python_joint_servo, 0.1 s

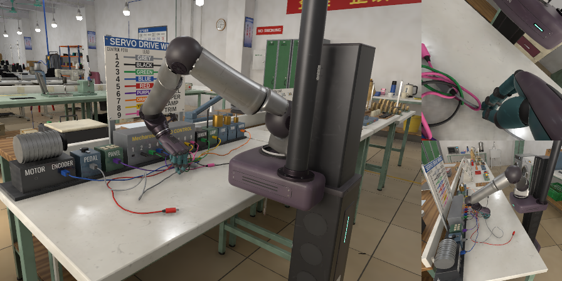R joints -54 61 -53 94 37 88 159, 410 102 26, 2 -8 -100, -99 -17 0, 0, tips 15 38 126, 24 50 126, 7 52 127, -10 40 61, -21 40 55. Torso joints 640. Base. Camera -340 811 403, 63 -74 -25, -75 -66 4
arm.servo_j([-0.944, 1.061, -0.929, 1.634, 0.642, 1.540, 2.768])
arm.gripper.move(0.000)
arm.move_thumb(0.015, 0.038, 0.126)
arm.move_index(0.024, 0.050, 0.126)
arm.move_middle(0.007, 0.052, 0.127)
arm.move_ring(-0.010, 0.040, 0.061)
arm.move_little(-0.021, 0.040, 0.055)
torso.move(0.640)
base.move(0.000, 0.000, 0.000)

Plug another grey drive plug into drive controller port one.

arm.servo_j([-0.920, 1.048, -0.924, 1.631, 0.649, 1.554, 2.750])
arm.move_thumb(0.016, 0.055, 0.120)
arm.move_index(0.022, 0.044, 0.123)
arm.move_middle(0.006, 0.044, 0.122)
arm.move_ring(-0.010, 0.040, 0.059)
arm.move_little(-0.021, 0.040, 0.053)
